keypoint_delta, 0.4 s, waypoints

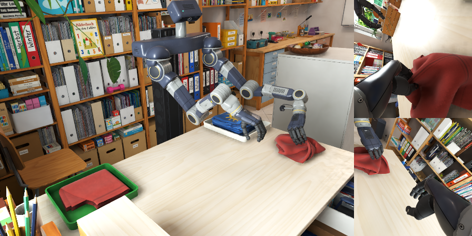R 303 535 1043, 13 99 -4, 93 -14 -34, 30, tips 15 24 124, 21 69 125, 4 69 126, -13 70 122, -28 71 109. L 580 664 1218, 27 91 -30, 75 0 66, 0, tips 16 -38 125, 22 -53 126, 2 -51 125, -13 -47 121, -27 -49 109. Base. Camera 717, -2 38 92, 100 5 0

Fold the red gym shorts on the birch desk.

R500500500504499499496500502t500500500i500500500m500501500r500500500l500500500 L498464501t503465482i497521490m502509495r500500500l500500500 B500500500
